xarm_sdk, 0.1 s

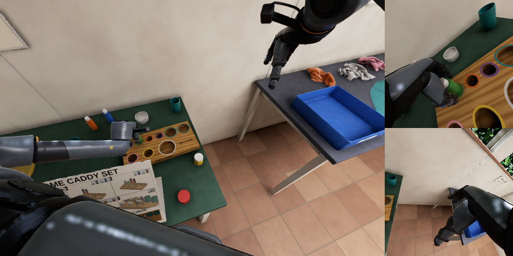R 550 -84 497, 0 0 -100, 100 0 0, 96, tips 17 -13 122, 29 106 123, 6 107 125, -18 107 121. L 477 425 77, 0 -1 -100, -79 -61 0, 48, tips 16 -14 124, 26 -79 125, 6 -79 124, -13 -40 66. Base. Head 16 52. Camera 122 21 731, 59 17 -79, 28 -96 0
right.set_servo_cartesian([550.5, -83.8, 497.0, -180.0, 0.0, 90.0])
right.set_gripper_position(850)
right.move_thumb(16.8, -12.7, 121.9)
right.move_index(29.1, 106.0, 123.5)
right.move_middle(5.6, 107.0, 124.6)
right.move_ring(-18.0, 106.8, 121.1)
left.set_servo_cartesian([477.1, 424.5, 77.2, 179.8, -0.3, -52.6])
left.set_gripper_position(425)
left.move_thumb(16.4, -14.2, 123.5)
left.move_index(26.4, -78.8, 124.9)
left.move_middle(5.6, -78.7, 124.2)
left.move_ring(-13.1, -40.4, 66.3)
base.move(0.0, 0.0, 0.0)
head.move(16.1, 52.0)

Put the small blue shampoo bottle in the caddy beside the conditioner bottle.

right.set_servo_cartesian([550.4, -83.9, 497.0, -180.0, 0.0, 90.0])
left.set_servo_cartesian([477.1, 424.6, 79.7, 179.8, -0.3, -52.6])
left.move_thumb(16.5, -14.2, 123.6)
left.move_index(26.6, -78.5, 124.9)
left.move_middle(5.6, -78.8, 124.2)
left.move_ring(-13.2, -40.3, 66.6)
